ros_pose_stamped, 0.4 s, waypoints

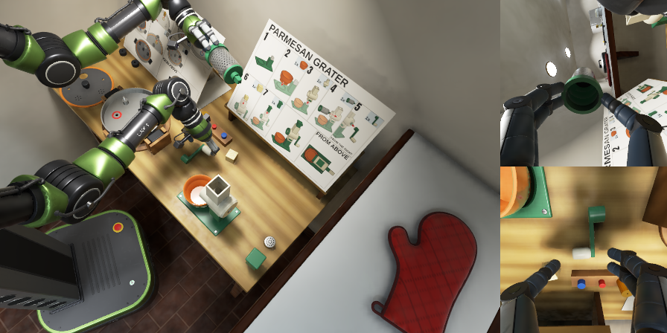R 579 75 69, 12 6 -99, -47 88 0, 69, tips 0 -43 146, 12 43 147, -12 42 146. L 649 150 362, 13 -97 20, 33 -14 -93, 50, tips 0 33 144, 12 -35 146, -12 -34 147. Camera 442 -413 961, 25 37 -90, 92 -38 10
right_pose: {position: {x: 0.5790, y: 0.0750, z: 0.0688}, orientation: {x: -0.241, y: 0.968, z: 0.015, w: 0.065}}
right_gripper: {position: 0.0689}
right_thumb: {thumb_x: 0.0000, thumb_y: -0.0434, thumb_z: 0.1458}
right_index: {index_x: 0.0115, index_y: 0.0428, index_z: 0.1466}
right_middle: {middle_x: -0.0115, middle_y: 0.0424, middle_z: 0.1464}
left_pose: {position: {x: 0.6487, y: 0.1503, z: 0.3621}, orientation: {x: 0.056, y: 0.631, z: -0.754, w: 0.173}}
left_gripper: {position: 0.0502}
left_thumb: {thumb_x: 0.0000, thumb_y: 0.0328, thumb_z: 0.1445}
left_index: {index_x: 0.0115, index_y: -0.0348, index_z: 0.1462}
left_middle: {middle_x: -0.0115, middle_y: -0.0342, middle_z: 0.1465}

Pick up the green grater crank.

right_pose: {position: {x: 0.5827, y: 0.0762, z: 0.0322}, orientation: {x: -0.241, y: 0.968, z: 0.017, w: 0.061}}
right_gripper: {position: 0.0522}
right_thumb: {thumb_x: 0.0000, thumb_y: -0.0321, thumb_z: 0.1448}
right_index: {index_x: 0.0115, index_y: 0.0333, index_z: 0.1466}
right_middle: {middle_x: -0.0115, middle_y: 0.0330, middle_z: 0.1464}
left_pose: {position: {x: 0.6489, y: 0.1502, z: 0.3623}, orientation: {x: 0.056, y: 0.631, z: -0.754, w: 0.174}}
left_gripper: {position: 0.0353}
left_thumb: {thumb_x: 0.0000, thumb_y: -0.0003, thumb_z: 0.1324}
left_index: {index_x: 0.0115, index_y: -0.0048, index_z: 0.1372}
left_middle: {middle_x: -0.0115, middle_y: -0.0043, middle_z: 0.1375}
